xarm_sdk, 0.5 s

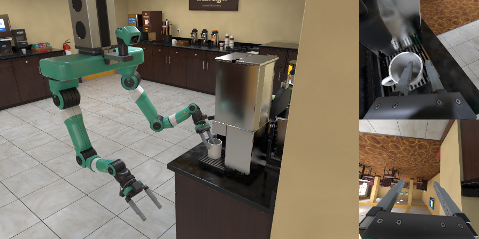R 535 -200 65, 84 0 -54, 0 100 0, 80. L 454 360 108, 69 -25 -68, -34 -94 0, 34. Base. Camera 1215 -822 862, -59 71 -39, 77 64 -1
right.set_servo_cartesian([534.6, -199.7, 64.7, -180.0, 57.3, -180.0])
right.set_gripper_position(850)
left.set_servo_cartesian([453.5, 359.8, 107.7, -180.0, -47.2, -19.6])
left.set_gripper_position(359)
base.move(0.0, 0.0, 0.0)

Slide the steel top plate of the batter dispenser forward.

right.set_servo_cartesian([534.5, -199.6, 64.7, -180.0, 57.3, -180.0])
left.set_servo_cartesian([394.9, 375.8, 166.4, -179.9, -59.6, -18.7])
base.move(0.0, 0.1, 0.0)
